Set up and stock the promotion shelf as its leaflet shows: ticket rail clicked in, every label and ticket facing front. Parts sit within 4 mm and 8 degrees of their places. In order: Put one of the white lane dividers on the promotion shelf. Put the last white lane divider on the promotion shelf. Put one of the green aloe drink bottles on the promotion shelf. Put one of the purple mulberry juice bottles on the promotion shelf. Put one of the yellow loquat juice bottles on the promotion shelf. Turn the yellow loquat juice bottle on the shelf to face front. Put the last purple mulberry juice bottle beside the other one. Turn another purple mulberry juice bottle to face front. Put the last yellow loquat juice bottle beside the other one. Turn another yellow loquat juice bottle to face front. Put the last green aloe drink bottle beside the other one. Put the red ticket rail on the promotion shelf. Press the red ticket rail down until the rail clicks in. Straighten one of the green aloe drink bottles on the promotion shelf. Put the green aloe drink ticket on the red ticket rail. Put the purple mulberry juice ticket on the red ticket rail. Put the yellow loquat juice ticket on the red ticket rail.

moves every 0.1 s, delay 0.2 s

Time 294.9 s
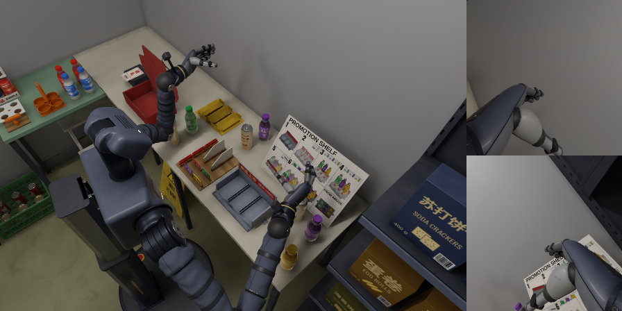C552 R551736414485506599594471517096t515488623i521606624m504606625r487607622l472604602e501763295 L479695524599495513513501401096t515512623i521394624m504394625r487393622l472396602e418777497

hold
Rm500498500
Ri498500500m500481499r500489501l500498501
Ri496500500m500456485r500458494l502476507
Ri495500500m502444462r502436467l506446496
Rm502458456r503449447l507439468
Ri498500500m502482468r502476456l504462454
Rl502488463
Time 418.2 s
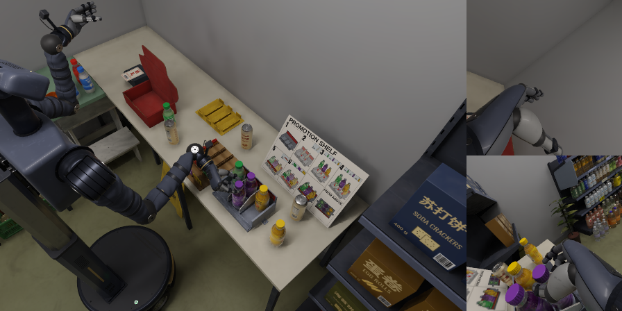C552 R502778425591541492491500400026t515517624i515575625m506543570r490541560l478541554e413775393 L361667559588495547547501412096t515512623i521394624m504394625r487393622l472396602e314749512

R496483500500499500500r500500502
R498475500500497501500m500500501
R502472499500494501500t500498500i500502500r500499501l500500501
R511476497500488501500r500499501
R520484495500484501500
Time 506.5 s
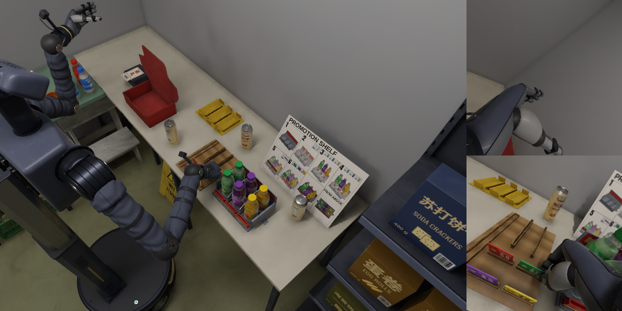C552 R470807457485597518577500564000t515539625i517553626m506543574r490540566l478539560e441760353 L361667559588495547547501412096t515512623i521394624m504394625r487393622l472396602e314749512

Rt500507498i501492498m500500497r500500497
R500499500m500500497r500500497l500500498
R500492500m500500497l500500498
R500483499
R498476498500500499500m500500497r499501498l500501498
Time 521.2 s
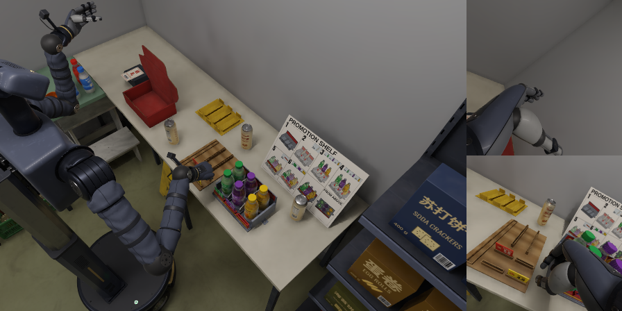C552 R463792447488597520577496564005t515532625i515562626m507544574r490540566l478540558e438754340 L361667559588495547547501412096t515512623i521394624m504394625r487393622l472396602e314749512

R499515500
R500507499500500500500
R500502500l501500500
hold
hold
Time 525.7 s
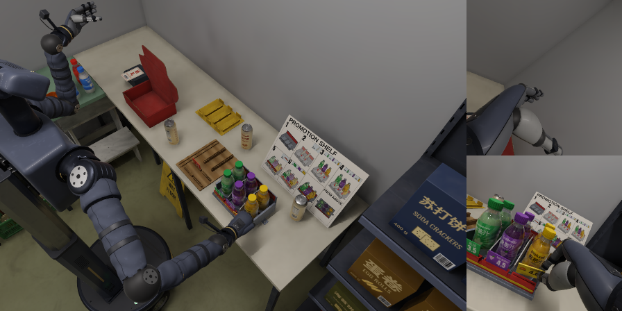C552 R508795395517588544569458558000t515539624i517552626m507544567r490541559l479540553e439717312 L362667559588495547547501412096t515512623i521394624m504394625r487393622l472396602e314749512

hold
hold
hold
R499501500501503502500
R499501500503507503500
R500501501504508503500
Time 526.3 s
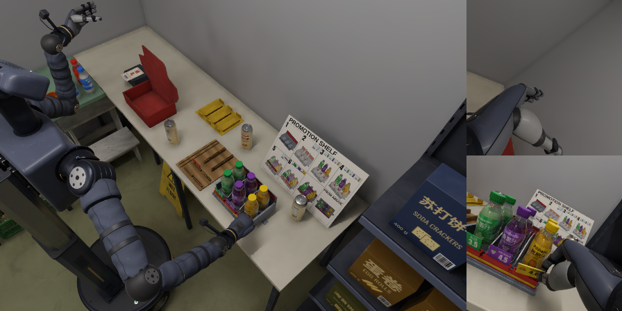C552 R508798395517588544569458558000t515539625i517551626m507544567r490542559l479540553e439720313 L361667559588495547547501412096t515512623i521394624m504394625r487393622l472396602e314749512

R500502501504507503500
R501503501502505501500
R502505502
R502505502500500500500
R501504501
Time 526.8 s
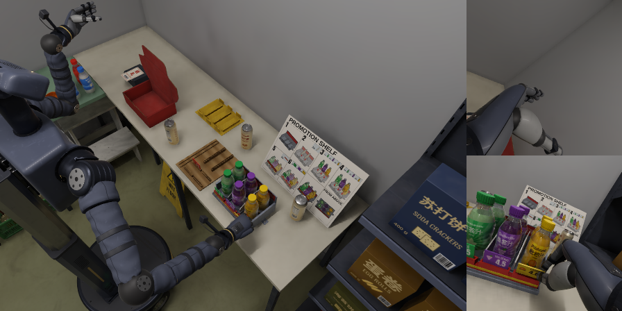C552 R508799395518587546578459547000t515539625i517551626m507544567r490542559l479540553e432729313 L361667559588495547547501412096t515512623i521394624m504394625r487393622l472396602e314749512

R502502501
R503500502
R503500503
R504500503
R505501503
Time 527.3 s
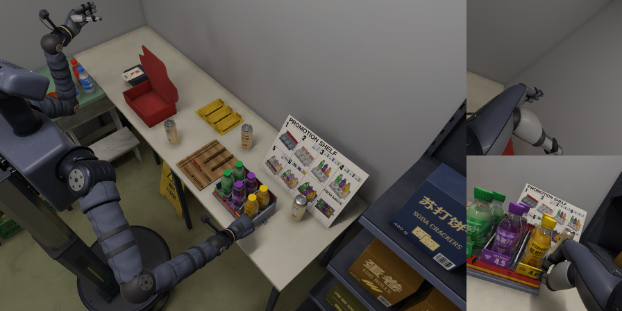C552 R510801396518587546578459547000t515539625i517551626m507544567r490542559l479540553e433730314 L361667559588495547547501412096t515512623i521394624m504394625r487393622l472396602e314749512

R504501503
R502503503t502509498i501495499
R501505501
R501503501
hold
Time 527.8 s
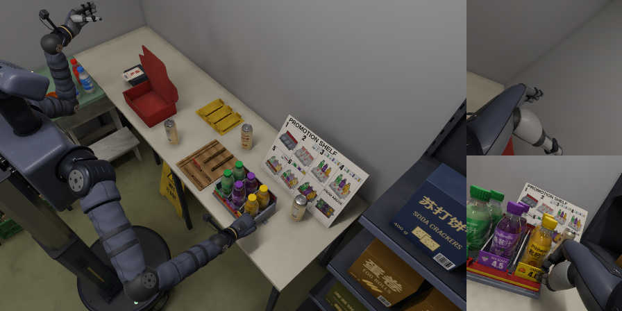C552 R511802398518587546578459547000t515538625i517551626m507544567r490542559l479540553e435731316 L361667559588495547547501412096t515512623i521394624m504394625r487393622l472396602e314749512

Ri501492497
hold
Rt501505498i501494498
R499501500t500502500i500498500
R497500499t500499500i500501500
R497493497t500497500i500502500
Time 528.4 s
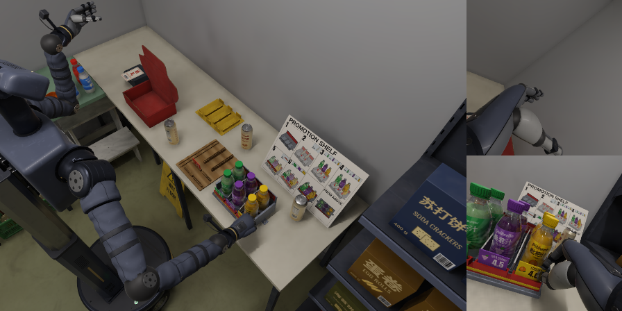C552 R511802398518587546578459547000t515540625i517553626m507544567r490542559l479540553e435731316 L361667559588495547547501412096t515512623i521394624m504394625r487393622l472396602e314749512

R497484497t501496500i500503500
R494475496501501501500t501495500i500504500
R488470496502501501500t500497500i499504500m500500502r500500502l500500502
R474475500504502502500t500491499i499510499m500498504r500499505l501498503
R460483504507504503500t500484499i499517499
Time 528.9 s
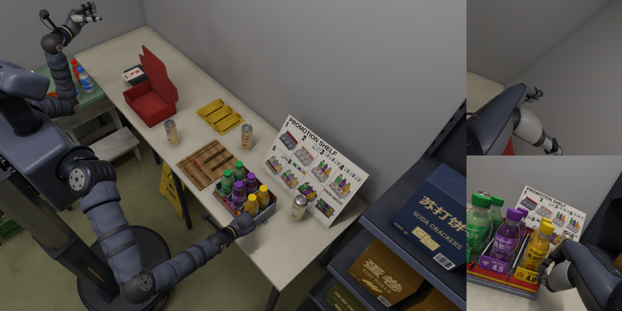C552 R510796396518587547578459546000t516536625i516557626m507544567r490542559l479540553e432728313 L362667559588495547547501412096t515512623i521394624m504394625r487393622l472396602e314749512

R452491506508504503500t499477500i499523500m500499504r500499504l501499503
R448497508508504503500t499481500i499519500l500500502
R447500509508504503500t500489500m500501503r500500502
R450501509508503503500l500500501
R457504507507502503500l500500501
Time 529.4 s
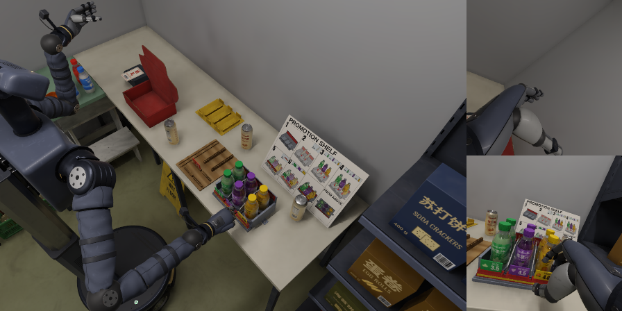C552 R488788398517582555583458536033t515514625i515581626m507542572r490540565l479539558e407736308 L361667559588495547547501412096t515512623i521394624m504394625r487393622l472396602e314749512

R466507506505502502500l500500501
R480511503503501501500
R492513502
R498509501
hold
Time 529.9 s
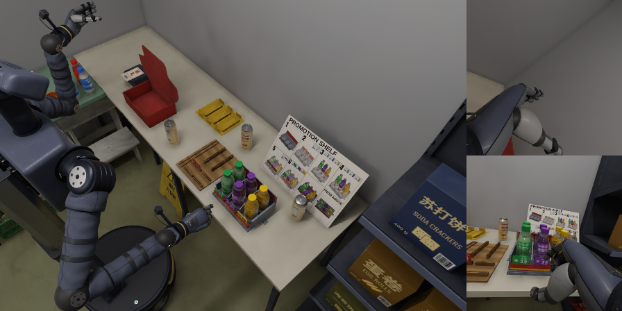C552 R467790402518576563586458527039t515509624i515585625m507543574r490540566l479539559e384741312 L361667559588495547547501412096t515512623i521394624m504394625r487393622l472396602e314749512

hold
hold
hold
hold
hold
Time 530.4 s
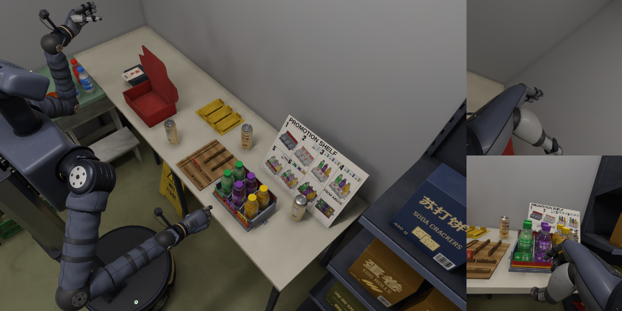C552 R467792402517576563586458528039t515509624i515585625m507543574r490540566l479539559e385741312 L361667559588495547547501412096t515512623i521394624m504394625r487393622l472396602e314749512

hold
hold
hold
hold
hold
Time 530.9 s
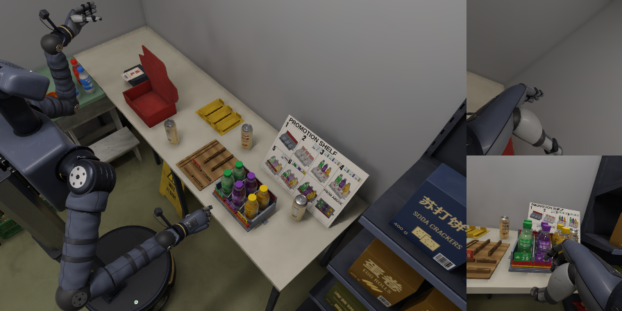C552 R467792402517576563586458528039t515509624i515585625m507543574r490540566l479539559e385741312 L361667559588495547547501412096t515512623i521394624m504394625r487393622l472396602e314749512

hold
hold
hold
hold
hold
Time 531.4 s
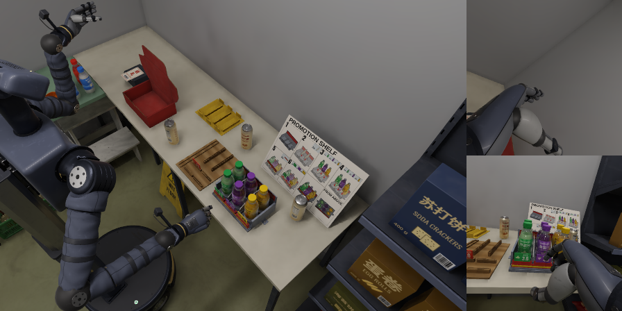C552 R467792402517576563586458528039t515509624i515585625m507543574r490540566l479539559e385741312 L361667559588495547547501412096t515512623i521394624m504394625r487393622l472396602e314749512

done
